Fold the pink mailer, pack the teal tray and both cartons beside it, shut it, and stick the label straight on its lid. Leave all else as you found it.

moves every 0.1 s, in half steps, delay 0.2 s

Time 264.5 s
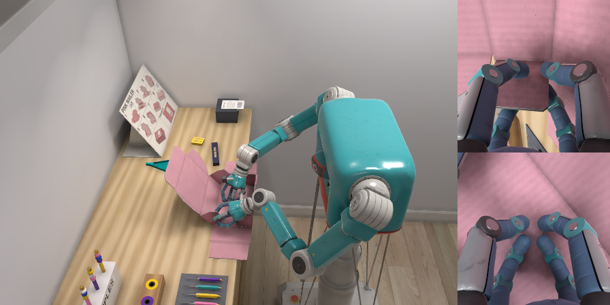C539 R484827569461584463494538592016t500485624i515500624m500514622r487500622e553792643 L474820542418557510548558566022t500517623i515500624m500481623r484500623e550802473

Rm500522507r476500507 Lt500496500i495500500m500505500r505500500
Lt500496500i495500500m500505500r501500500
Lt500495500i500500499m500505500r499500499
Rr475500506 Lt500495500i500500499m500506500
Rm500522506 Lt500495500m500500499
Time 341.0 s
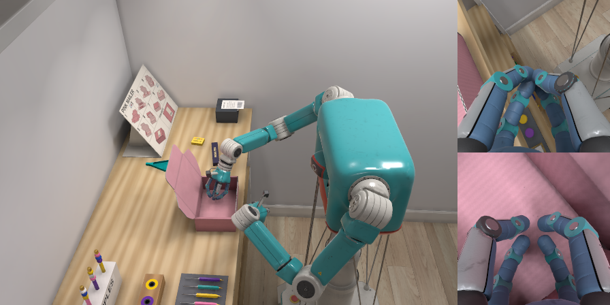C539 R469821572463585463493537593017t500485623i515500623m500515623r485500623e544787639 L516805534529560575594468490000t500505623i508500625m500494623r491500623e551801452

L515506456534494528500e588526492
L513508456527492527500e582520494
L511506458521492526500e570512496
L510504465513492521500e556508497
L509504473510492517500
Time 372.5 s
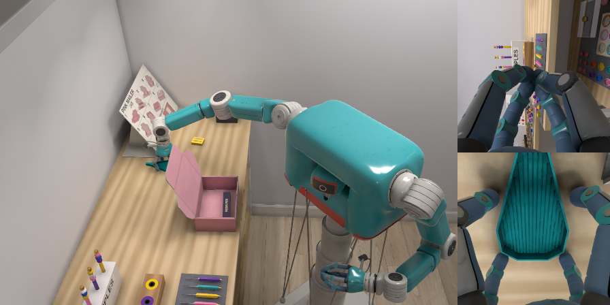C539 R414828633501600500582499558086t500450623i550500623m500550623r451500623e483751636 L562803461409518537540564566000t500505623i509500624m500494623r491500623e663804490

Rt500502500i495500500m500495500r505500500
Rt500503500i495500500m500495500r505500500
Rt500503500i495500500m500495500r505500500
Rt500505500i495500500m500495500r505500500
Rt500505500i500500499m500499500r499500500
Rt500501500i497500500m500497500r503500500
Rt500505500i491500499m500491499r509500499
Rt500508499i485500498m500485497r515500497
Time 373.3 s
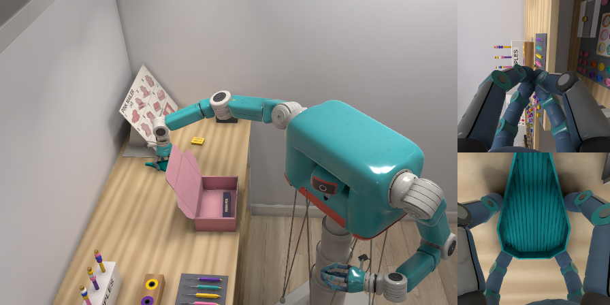C539 R414828633501600500582499558076t500455623i545500623m500544623r456500623e483752636 L562803461409518537540564566000t500505623i509500624m500494623r491500623e663804490

Rt500510499i485500498m500485497r515500497
hold
Rm500487498
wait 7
R500474500
R500450500
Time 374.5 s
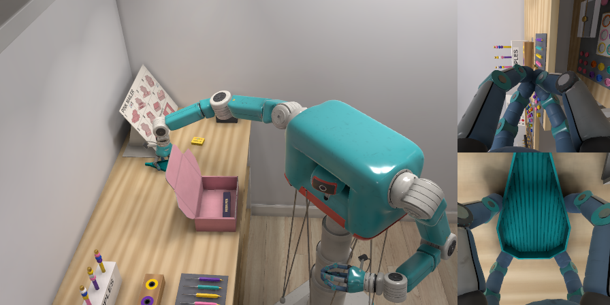C539 R414828633500600500582500558073t500455623i544500623m500542623r458500623e483751636 L562803461409518537540564566000t500505623i509500624m500494623r491500623e663804490

R502440500
R502438500
R500424500
R500410500
R502416500
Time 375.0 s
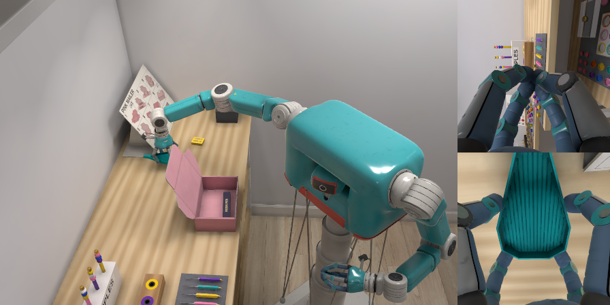C539 R414815633501600500582499557073t500455623i544500623m500542623r458500623e484745639 L562803461409518537540564566000t500505623i509500624m500494623r491500623e663804490

R502434500
R500464500
R500488500
Li494500497
hold
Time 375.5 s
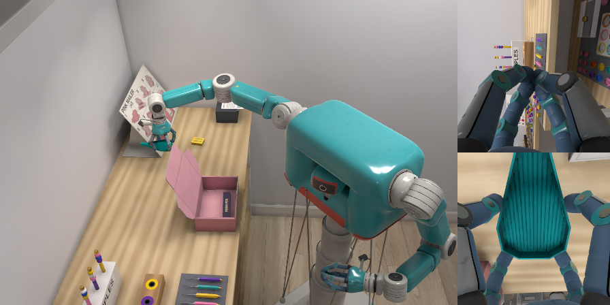C539 R414798633501600500582499558073t500455623i544500623m500542623r458500623e486735642 L562803461409518537540564566000t500505623i509500624m500494623r491500623e663804490

B499500499
B492500493
B479500480
R507496507 B465501465
B454501455
R507494505 L504496504 B446500447
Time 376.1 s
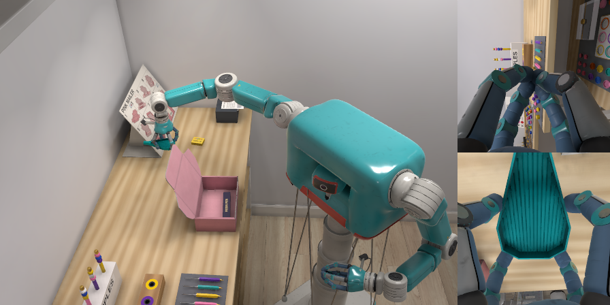C539 R420799638501600500583499556073t500455623i544500623m500542623r458500623e492735646 L563803464410519539542563565000t500505623i509500624m500494623r491500623e666804491

L498498500 B444500441
B446500438
R502498500 B453500442
B462499449
B475500462
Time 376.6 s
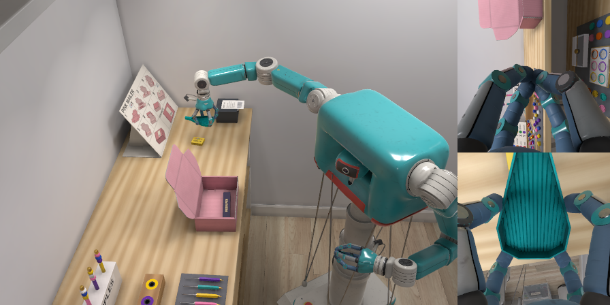C539 R464798679500600500591500542073t500455623i544500623m500542623r458500623e535735674 L579802483417518553551564558000t500505623i509500624m500494623r491500623e683804493

B491500475
R496498496 B509501478
L494500497 B525501471
B538502460
B543502455
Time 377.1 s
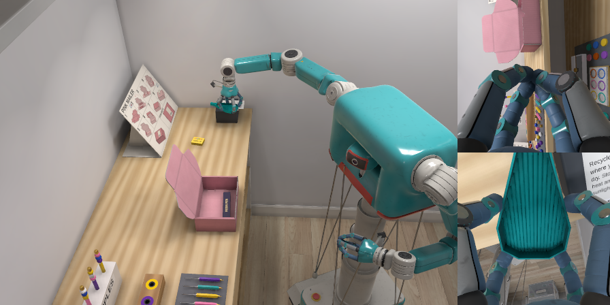C539 R489798700500600500595500531073t500455623i544500623m500542623r458500623e558735688 L580802493424518562557564552000t500505623i509500624m500494623r491500623e683804491

Ri485499498m501487498r514499498 B541502451
Ri485499498m501487498r514499498 B532501461
Ri485499498m501487498r514499498 B517500480
Ri485499498m501487498r514499498
R506494499i485499498m501487498r514499498 L510496501
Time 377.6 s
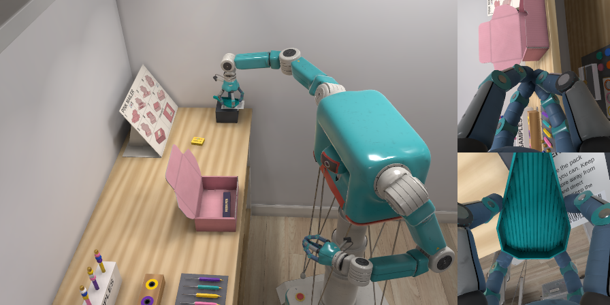C539 R490798713501600500599499517073t500455623i544500623m500542623r458500623e559735691 L550803495434519573564563543000t500505623i509500624m500494623r491500623e654804478

Ri485499498m501487498r514499498
Ri485499498m501487498r514499498
Ri485499498m502487498r514499498
Ri486499498m502487498r514499498
Ri486499498m502487498r514499498
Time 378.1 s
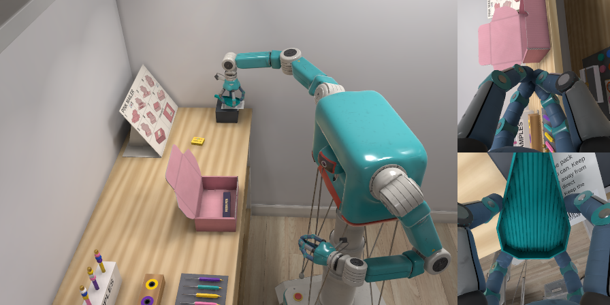C539 R491798714501600500599499516073t500455623i544500623m500542623r458500623e559735691 L549803495434519573565563542000t500505623i509500624m500494623r491500623e652804477

Ri485499498m502487498r514499498
Ri485499498m502487498r514499498
R500496498i485499498m502487498r514499498 B500500500
R499488476500492500500i486499498m502487498r514499498
R498476446502480500500i486499498m502487498r514499498
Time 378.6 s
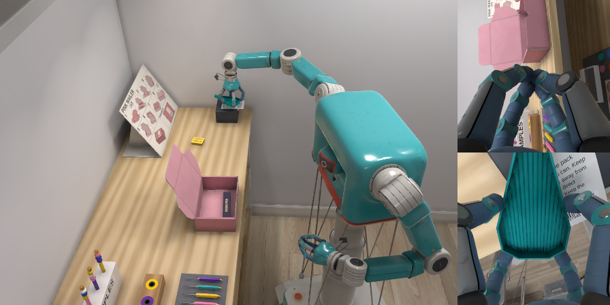C539 R491798714501600500599499516073t500455623i544500623m500542623r458500623e559735691 L549803495434519573565563542000t500505623i509500624m500494623r491500623e652804477

R497466424502472500500i485499498m502487498r514499498
R496462412502470500500t500510498i485499498m502487498r514499498
R495462404502468500500i485499498m502487498r514499498
R490464402502466500500i485499498m502487498r514499498
R487470411502466500500i485499498m502487498r514499498
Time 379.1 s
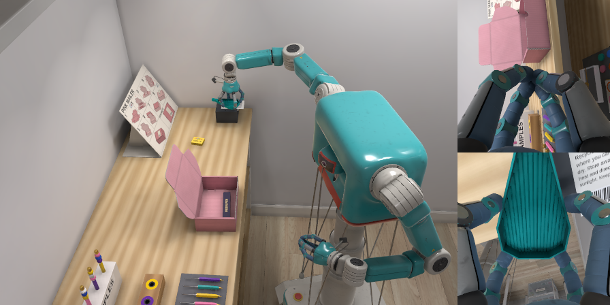C539 R490792698501600502594499534073t500456623i544500623m500542623r458500623e561729692 L549803495434518573565564542000t500505623i509500624m500494623r491500623e652804477

R486480417502466500500i485499498m502487498r514499498
R485486421502466500500i485499498m502487498r514499498
R483490427502466500500i485499498m502487498r514499498
R480492430502464500500i485499498m502487498r514499498
R478494430502464500500i485499498m502487498r514499498
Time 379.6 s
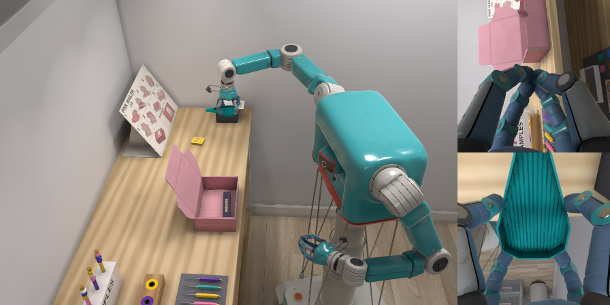C539 R487785674500600504578498563073t500456623i544500623m500542623r458500623e557730690 L549803495434519573565564542000t500505623i509500624m500494623r491500623e652804477

R479496428502464502500i485499498m502487498r514499498
R481498428502466502500i485499498m502487498r514499498
R483498427502466500500i485499498m502487498r514499498
R485498427502464500500i485499498m502487498r514499498
R488498429502464500500i485499498m502487498r514499498
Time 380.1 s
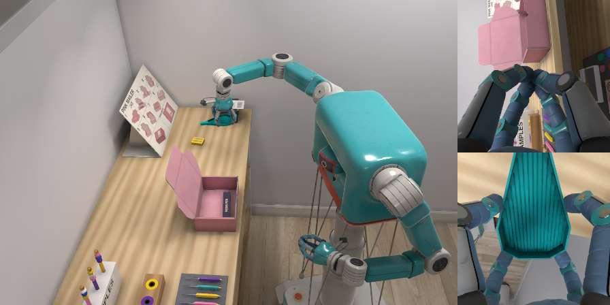C539 R481784654497600506552496585073t500456623i544500623m500542623r458500623e546737685 L549803495434519573565564542000t500505623i509500624m500494623r491500623e652804477

R492498428502466500500i485499498m502487498r514499498
R496498428502466500500i485499498m502487498r514499498
R498500428502464500500i485499498m502487498r513499498
R498500428502464502500i485499498m502487498r513499498e466506468
R500498430502466502500i485499498m502487498r513499498
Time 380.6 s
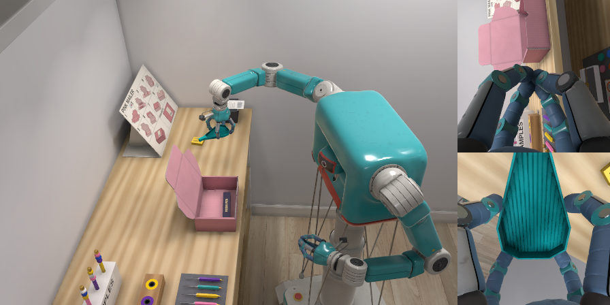C539 R478785634495600508521494598073t500456623i544500623m500542623r458500623e535743676 L549803495434519573565564542000t500505623i509500624m500494623r491500623e652804477

R500500430502464500500i485499498m502487498r513499498
R498506430502464500500i485499498m502487498r513499498
R494512428502466500500i485499498m502487498r513499498
R491516425502466500500i485499498m502487498r513499498
R485526421502466500500i485499498m502487498r513499498
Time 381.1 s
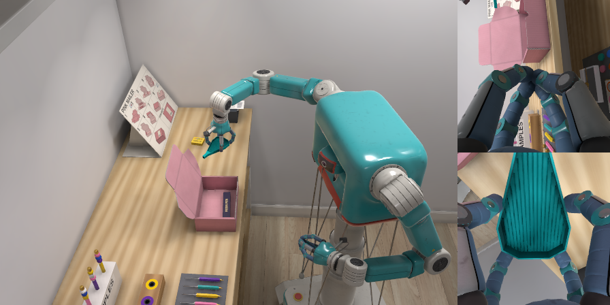C539 R477786614492599508486491599073t500456623i544500623m500542623r458500623e526745666 L549803495434519573565564542000t500505623i509500624m500494623r491500623e652804477

R480536416502466500500i485499498m502487498r513499498
R476542414502464502500i485499498m502487498r513499498
R474546416502466502500i485499498m502487498r513499498
R477540428502470502500i485499498m502487498r513499498
R481532442502476502500i485499498m502487498r513499498
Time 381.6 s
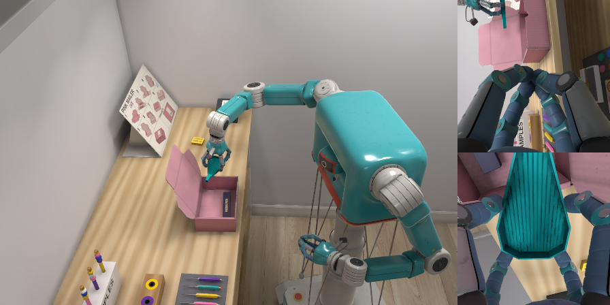C539 R472794591490599507454489588073t500456623i544500623m500542623r458500623e516751648 L549803495434519573565564542000t500505623i509500624m500494623r491500623e652804477

R490518467500486500500i485499498m502487498r513499498
Ri485499498m502487498r513499498
R502498500i485499498m502487498r513499498
Ri485498498m502487498r513498498 Li493500497
Ri485498498m502487498r513498498
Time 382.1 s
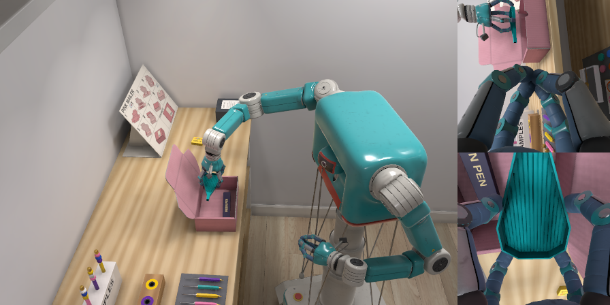C539 R468802578488599507439488578073t500456623i544500623m500542623r458500623e513754637 L549803495434519573565563542000t500505623i509500624m500494623r491500623e652804477

R500518502i485498498m502487498r513498498
R503544506i485498498m502487498r513498498
R503558506i485498498m502487498r513498498e508522503
R500556502i485498498m502487498r513498498
R500552500i485498498m502487498r513498498
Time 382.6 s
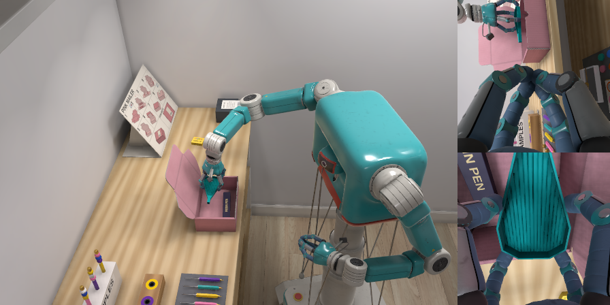C539 R468809579488599506439488578073t500456623i544500623m500542623r458500623e513757637 L549803495434519573565564542000t500505623i509500624m500494623r491500623e652804477

R502546500i485498498m502487498r513498498
R502530500i485498498m502487498r513498498
Ri485498498m502487498r513498498
Ri485498498m502487498r513498498
Ri485498498m502487498r513498498
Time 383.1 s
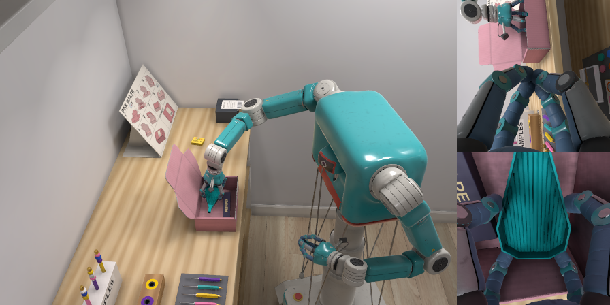C539 R468821579488599506439488578073t500456623i544500623m500542623r458500623e515762636 L549803495434519573565563542000t500505623i509500624m500494623r491500623e652804477

Ri485498498m502487498r513498498
Ri485498498m502487498r513498498
R500498502i485498498m502487498r513498498
R500504502i485498498m502487498r513498498
R502508500i485498498m502487498r513498498
R502508500i485498498m502487498r513498498
R502508500i485498498m502487498r513498498
R502508500i485498498m502487498r513498498
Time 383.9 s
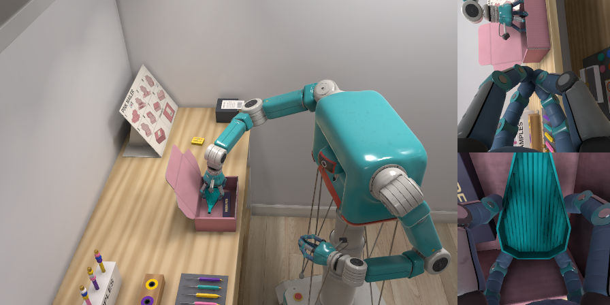C539 R468822579488599506439488578073t500456623i544500623m500542623r458500623e516763636 L549803495434519573565564542000t500505623i509500624m500494623r491500623e652804477

R502508500i485498498m502487498r513498498
R500510500i485498498m503487498r513498498
R500510500i485498498m503487498r513498498
R500508500i485498498m503487498r513498498
R502506500i485498498m503487498r513498498
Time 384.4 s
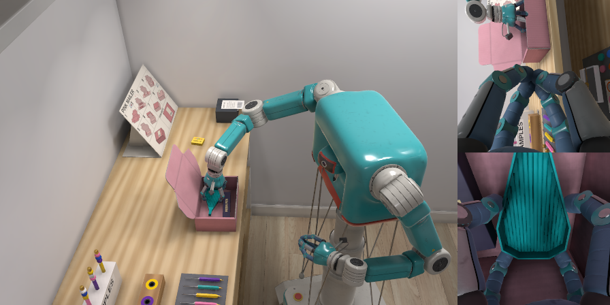C539 R468825579488599506439488578073t500456623i544500623m500542623r458500623e516764635 L549803495434519573565564542000t500505623i509500624m500494623r491500623e652804477

R502508500i485498498m503487498r513498498
R500498500i485498498m503487498r513498498
Ri485498498m503487498r513498498
R500498498i485498498m503487498r513498498
Ri484498498m503487498r513498498
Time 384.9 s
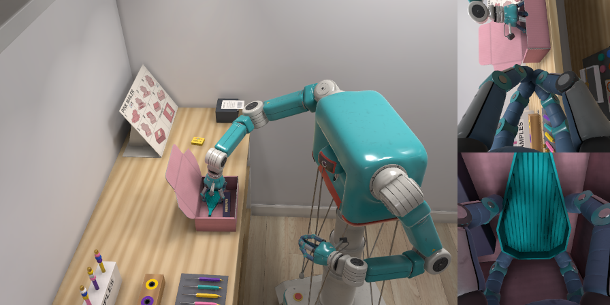C539 R468826579488599506439488578073t500456622i544500623m500542623r458500623e516765635 L549803495434518573565564542000t500505623i509500624m500494623r491500623e652804477

Ri484498498m503487498r513498498
Ri485499498m503487498r513498498
Rt500506499i490499499m502491499r508499499
Rt500501500i498500500m500498500r502500500
Rt500499500i501500500m500501500r499500500
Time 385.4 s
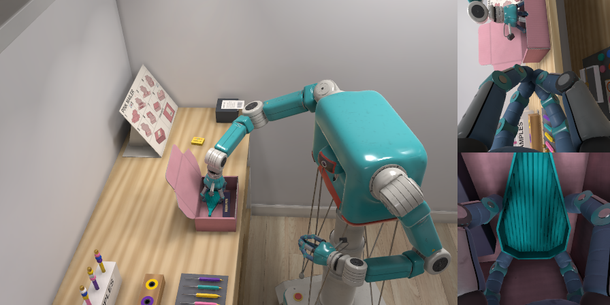C539 R468826579488599506439488578073t500456622i544500623m500542623r458500623e516765635 L549803495434519573565564542000t500505623i509500624m500494623r491500623e652804477

Rt500498500i502500500m500502500r498500500
Rt500497500i503500500m500503500r497500500
Rt500495500i505500500m500506500r494500500
hold
Rt500495501i502500500
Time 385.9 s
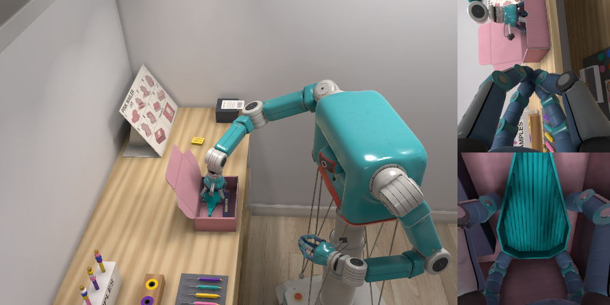C539 R468826579488599506439488578078t500454622i546500623m500544623r456500623e516765635 L549803495434519573565564542000t500505623i509500624m500494623r491500623e652804477

hold
Rm500502500
Rm500502500
R500500500m500503499
R500496500
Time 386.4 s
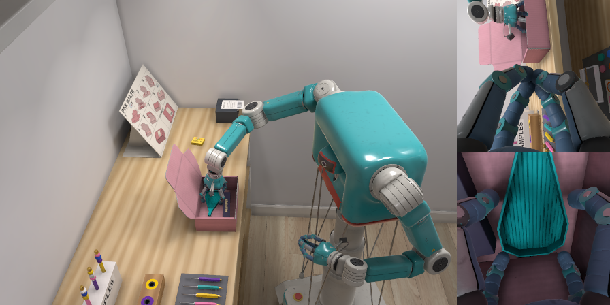C539 R468826579488599506439488578085t500450623i550500623m500548623r451500623e516765635 L549803495434518573565564542000t500505623i509500624m500494623r491500623e652804477

R500480500
R500462500t500499500
R502452500t500502500m500501500
R502444500m500499501
R500430500
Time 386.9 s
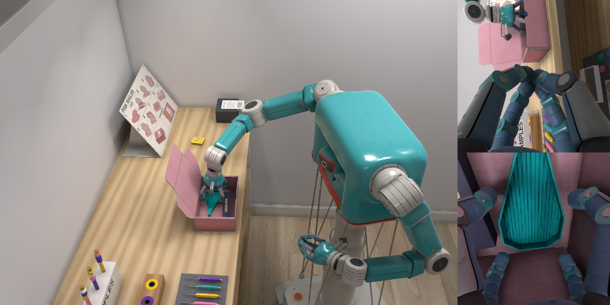C539 R468822579488599506439488578090t500448623i549500623m500551623r451500623e516763635 L549803495434519573565563542000t500505623i509500624m500494623r491500623e652804477

R500422500
R502430498m500499500
R502448500
R500472500
hold
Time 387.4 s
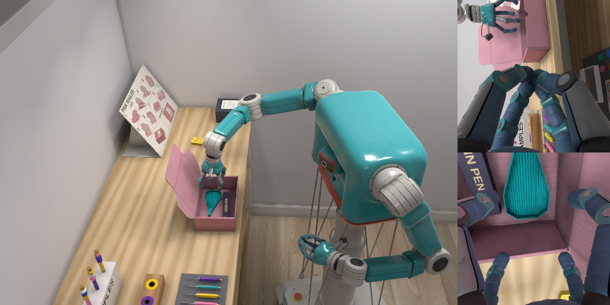C539 R468805579488599506439488578087t500450623i550500623m500550623r451500623e513756637 L549803495434518573565564542000t500505623i509500624m500494623r491500623e652804477

R502498500
hold
R501496508500502500500t500504500i495500500m500495500r505500500
R498484530500510500500e503486524
R495470557498518500500t500504500
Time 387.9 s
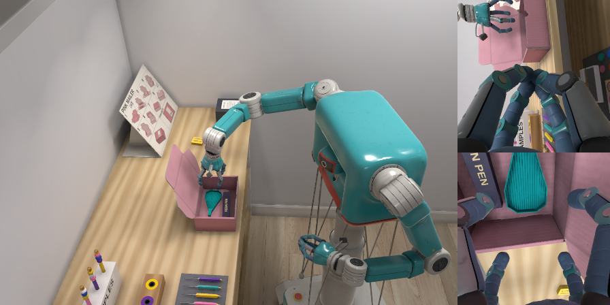C539 R468801579488599506439488578086t500450623i550500623m500549623r451500623e513754637 L549803495434518573565563542000t500505623i509500624m500494623r491500623e652804477

R493462575498524498500t500503500i494500500m500494500r506500500
R496462583498528498500t500500499i499500500m500499500r501500500
R498468589498530498500t500501500
R501476593496530498500
R507486592496530498500
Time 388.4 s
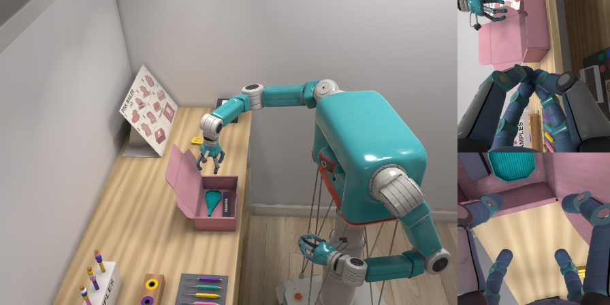C539 R467794594490599507454489588075t500455623i543500623m500543623r457500623e516750648 L549803495434518573565564542000t500505623i509500624m500494623r491500623e652804477

R509492594498532498500m500501500
R513496595498532498500
R515496595498532498500
R519496590496532498500e545484553
R523498590496532498500e549480553
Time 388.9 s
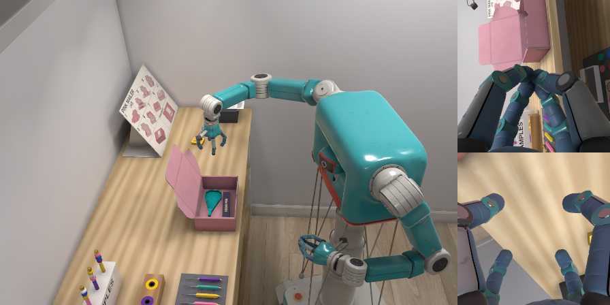C539 R468791620494600506482493598076t500455623i544500623m500544623r456500623e526748665 L549803495434518573565563542000t500505623i509500624m500494623r491500623e652804477

R529498589498532498500e552482550
R532500587498532498500e552480546
R534504585498532498500
R536512582496532498500
R537526576496530498500
